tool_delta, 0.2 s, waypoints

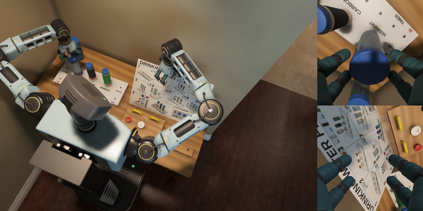R 114 1010 620, 0 100 1, -70 0 -71, 51, tips 19 -34 131, 19 33 131, -19 34 131, -19 -33 131. L -392 1124 791, 0 100 0, -95 0 -33, 55, tips 19 35 131, 19 -36 131, -19 -36 131, -19 36 131. Base. Camera 1322, 7 91 42, 100 -8 0

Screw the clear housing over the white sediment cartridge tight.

R500500500500500500501t500500500i500501500m500499500r500500500 L501500500500500500498t500498500i500503500m500503500r500497500 B500500500
